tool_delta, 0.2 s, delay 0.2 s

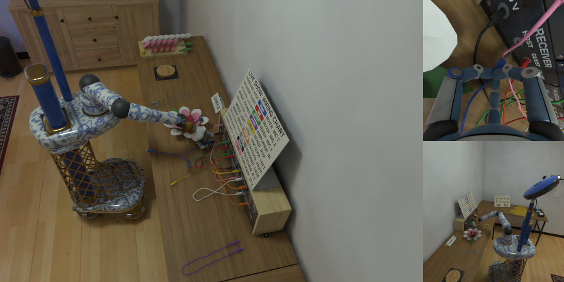R 59 1387 1250, 64 76 7, 47 -32 -82, 0, tips 0 -9 134, 7 2 130, -5 6 135. Base. Camera 1430, 4 74 67, 100 -5 0

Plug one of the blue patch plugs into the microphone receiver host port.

R505501503501498501499t500509493i493498496m512490490 B500500500
